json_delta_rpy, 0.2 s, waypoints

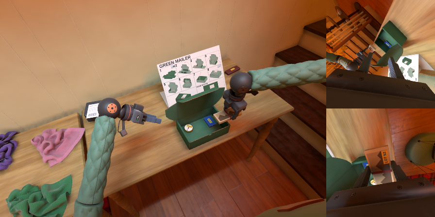R 593 -301 936, 7 0 -100, -100 2 -7, 58. L 656 66 1035, -18 -78 -60, 87 16 -46, 46. Base. Camera 165 169 1659, 64 -19 -75, -40 -91 -11

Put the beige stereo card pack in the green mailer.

{"right": {"position": {"x": 0.0, "y": 59.7, "z": -1.0}, "rotation": {"roll": 0.2, "pitch": 0.0, "yaw": 0.1}, "grip": 0.47}, "left": {"position": {"x": 32.1, "y": -44.5, "z": 1.0}, "rotation": {"roll": 10.2, "pitch": -14.8, "yaw": -8.9}}, "base": {"forward": 0.1, "left": 0.0, "turn_left": 0.0}}
